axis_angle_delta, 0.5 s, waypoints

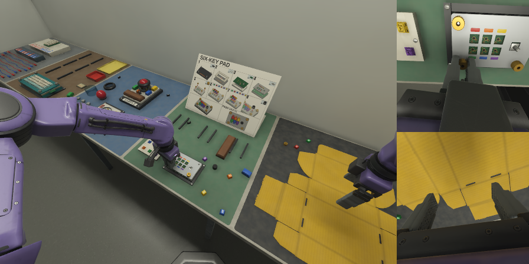R 336 -440 153, 0 0 -100, -77 64 0, 94. L 483 128 37, 0 0 -100, -62 -78 0, 15. Base. Camera 129 2 638, 66 1 -75, 2 -100 0

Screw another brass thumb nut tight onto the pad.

right position: 0.0 0.0 0.0
left position: 0.0 0.0 0.0; rotation: 0.00 0.00 -1.00 76.6; gripper: 0.9
base: 0.0 0.0 0.0
